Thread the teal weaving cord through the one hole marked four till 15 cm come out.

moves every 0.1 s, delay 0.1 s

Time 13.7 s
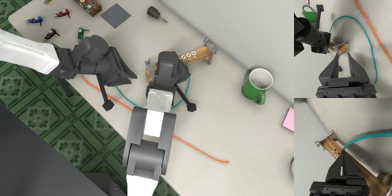C567 R534724381539551577426567493002 L489709361569567529438574474029

hold
hold
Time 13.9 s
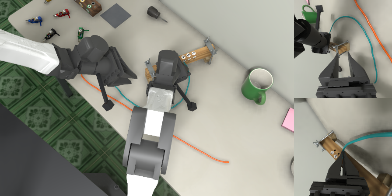C567 R534723381539551576427568492002 L489709361569567529438574474029

R489485516506495500500
R489476518508495500500
R488473519508495500500
R487471520509495500500
R487470520
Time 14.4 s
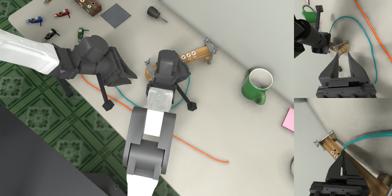C567 R534723381539551576427568492002 L489709361569567529438574474029

hold
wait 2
R485468521
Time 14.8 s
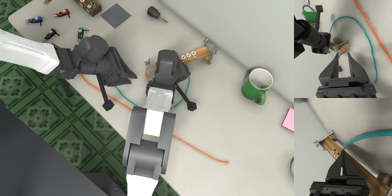C567 R534723381540551576427568492002 L489709361569567529438574474029

R483466521510494500500
R482466522
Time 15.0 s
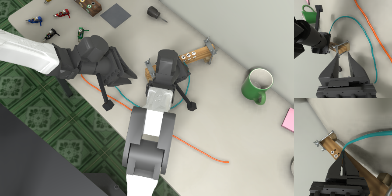C567 R533723381540551576427568492002 L489709361569567529438574474029

R483468521
hold
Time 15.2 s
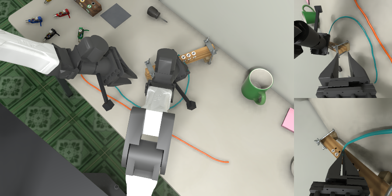C567 R533721381540551576427568493002 L489709361569567529438574474029

hold
hold
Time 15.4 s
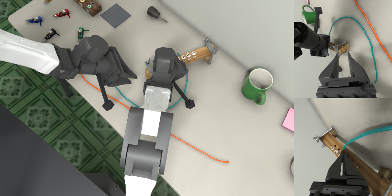C567 R531721382538550578427568492002 L489709361569567529438574474029

hold
R495482510505497500516
R498490505502499500500
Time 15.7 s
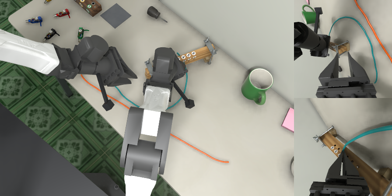C567 R531721382538550578427568492002 L489709361569567529438574474029

R497495502501499500500
R493500499500498501504
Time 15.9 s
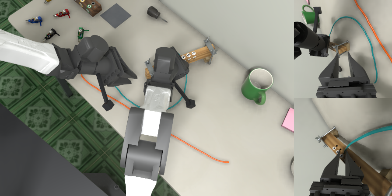C567 R532720382540550577428569493018 L489709361569567529438574474029

R493495490
R493491477499498502505 L503500504
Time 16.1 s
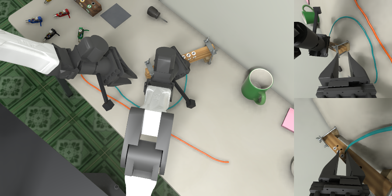C567 R533720382541549577428569494022 L489709361569567529438574474029

R497480468498499506500 L507498512498501499500
R502470466499501510504 L512496523498503498500
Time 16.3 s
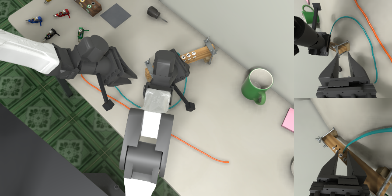C567 R532720377539551577427568492027 L489709361569567529438574474029

R508463465498503514500 L518494533497504496500
R513463463497504516503 L521492537497504495497
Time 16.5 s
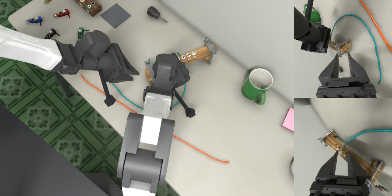C567 R532714369535556575422561491031 L492707367571565526440576474029

R513465466496504517500 L522491538497504495500
R511470470496503516500 L522491538496505495500
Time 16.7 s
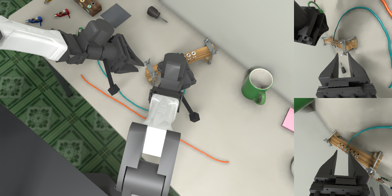C567 R534708364532559574417555492034 L496705373574563524442577474029

R508477476497502513500 L522493539496505495500
R506482484498502509500 L522496538496505495500
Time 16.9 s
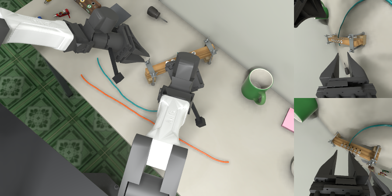C567 R537703358527565571411545492034 L501702380577561520444579475026

R505485492 L523503535497505495500
L524510530497504496500
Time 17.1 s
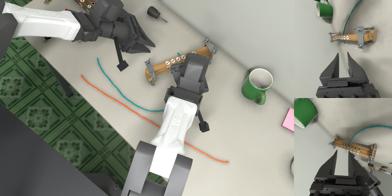C567 R538701354523569568408538492034 L507700389581557516448581475026

L525520521497503497500
L526527514497502499500
